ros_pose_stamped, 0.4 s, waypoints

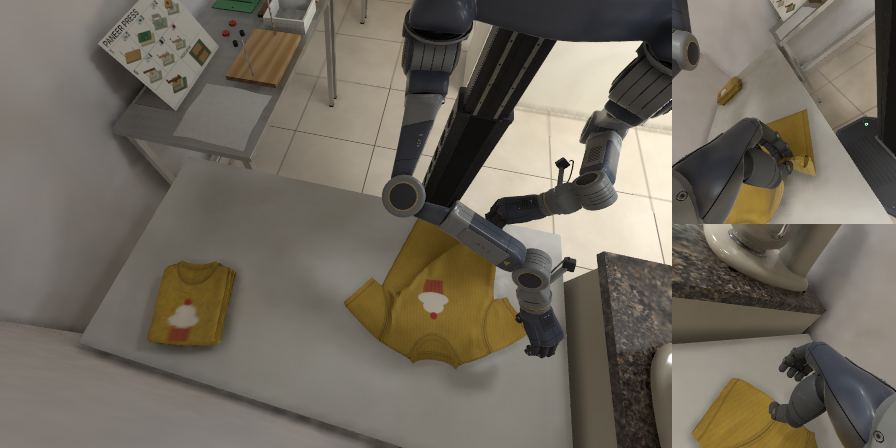R 497 189 124, -1 6 -100, 74 67 3, 46, tips 13 16 124, 22 77 125, 3 77 125, -12 77 122, -28 79 109. L 209 95 145, 0 -1 -100, -9 100 -1, 0, tips 15 -42 123, 22 -56 125, 4 -57 124, -12 -51 121, -28 -54 109. Base. Camera 711 -236 943, -42 -13 -90, -25 97 -3
right_pose: {position: {x: 0.4966, y: 0.1886, z: 0.1237}, orientation: {x: -0.405, y: -0.914, z: -0.024, w: 0.015}}
right_gripper: {position: 0.0460}
right_thumb: {thumb_x: 0.0134, thumb_y: 0.0160, thumb_z: 0.1242}
right_index: {index_x: 0.0224, index_y: 0.0769, index_z: 0.1249}
right_middle: {middle_x: 0.0033, middle_y: 0.0771, middle_z: 0.1249}
right_ring: {ring_x: -0.0122, ring_y: 0.0772, ring_z: 0.1219}
right_little: {little_x: -0.0280, little_y: 0.0791, little_z: 0.1094}
left_pose: {position: {x: 0.2087, y: 0.0946, z: 0.1447}, orientation: {x: 0.045, y: -0.999, z: 0.005, w: 0.001}}
left_gripper: {position: 0.0000}
left_thumb: {thumb_x: 0.0153, thumb_y: -0.0416, thumb_z: 0.1229}
left_index: {index_x: 0.0216, index_y: -0.0563, index_z: 0.1254}
left_middle: {middle_x: 0.0040, middle_y: -0.0566, middle_z: 0.1243}
left_ring: {ring_x: -0.0122, ring_y: -0.0514, ring_z: 0.1214}
left_little: {little_x: -0.0277, little_y: -0.0535, little_z: 0.1092}
base: {forward: 0.0000, left: 0.0000, turn_left: 0.000}

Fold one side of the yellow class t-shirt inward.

right_pose: {position: {x: 0.4768, y: 0.2038, z: 0.0707}, orientation: {x: -0.404, y: -0.914, z: -0.024, w: 0.014}}
right_gripper: {position: 0.0440}
right_thumb: {thumb_x: 0.0140, thumb_y: 0.0171, thumb_z: 0.1242}
right_index: {index_x: 0.0222, index_y: 0.0767, index_z: 0.1248}
right_middle: {middle_x: 0.0043, middle_y: 0.0761, middle_z: 0.1249}
right_ring: {ring_x: -0.0124, ring_y: 0.0769, ring_z: 0.1220}
right_little: {little_x: -0.0280, little_y: 0.0792, little_z: 0.1093}
left_pose: {position: {x: 0.1971, y: 0.0992, z: 0.1234}, orientation: {x: 0.044, y: -0.999, z: 0.006, w: -0.001}}
left_thumb: {thumb_x: 0.0163, thumb_y: -0.0500, thumb_z: 0.1198}
left_index: {index_x: 0.0209, index_y: -0.0488, index_z: 0.1227}
left_middle: {middle_x: 0.0042, middle_y: -0.0548, middle_z: 0.1234}
left_ring: {ring_x: -0.0122, ring_y: -0.0522, ring_z: 0.1214}
left_little: {little_x: -0.0276, little_y: -0.0535, little_z: 0.1092}
base: {forward: -0.0001, left: -0.0001, turn_left: 0.000}
